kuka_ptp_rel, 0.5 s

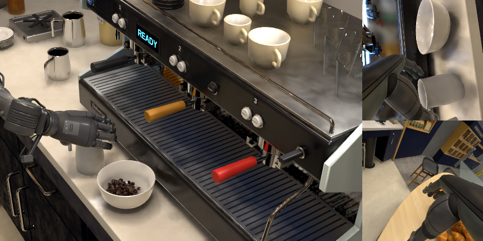R joints 41 72 119 72 -103 39, 569 -452 389, 0 0 -100, 100 0 0, 114, tips 18 -13 147, 25 124 148, 5 125 149, -15 125 145, -33 123 122. L joints 46 14 61 -44 -101 16, 726 476 87, -50 56 -66, -75 -66 2, 98, tips 18 2 148, 25 -113 149, 4 -114 150, -15 -114 145, -33 -116 126. Torso joints 830. Camera 1886 -228 1041, -62 56 -55, 65 76 4

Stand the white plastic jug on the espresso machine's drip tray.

R: PTP_REL {A1 0.01, A2 -0.08, A3 -0.10, A4 -0.08, A5 -0.03, A6 -0.09}
L: PTP_REL {A1 -7.52, A2 4.75, A3 23.41, A4 12.24, A5 1.22, A6 -19.88}
L: GRIP(94.8)
L: SET_thumb({thumb_x -0.1, thumb_y -3.4, thumb_z 0.0})
L: SET_index({index_x 0.0, index_y 2.6, index_z 0.0})
L: SET_middle({middle_x 0.0, middle_y 1.6, middle_z 0.0})
L: SET_ring({ring_x 0.0, ring_y 2.1, ring_z 0.0})
L: SET_little({little_x 0.0, little_y 1.1, little_z 0.6})
